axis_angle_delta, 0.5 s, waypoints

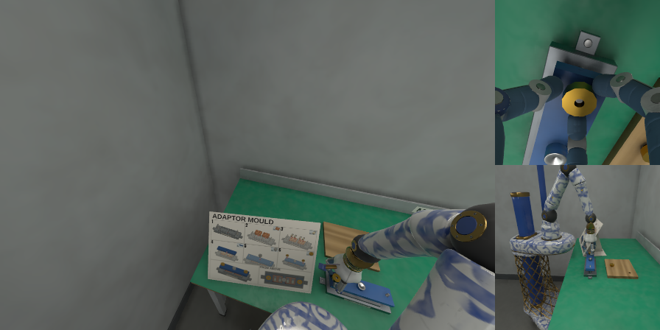R 368 -6 77, 0 0 -100, 100 -1 0, 31, tips 0 -23 146, 21 11 147, -22 12 147. Base. Camera 15 192 813, 68 37 -63, 48 -88 0

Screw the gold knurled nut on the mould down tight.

position: 0.1 0.0 0.0; rotation: 0.00 0.00 1.00 44.9; gripper: 3.5; thumb: 0.0 -0.2 0.0; index: 0.2 0.2 -0.1; middle: -0.1 0.1 0.0
base: 0.0 0.0 0.0
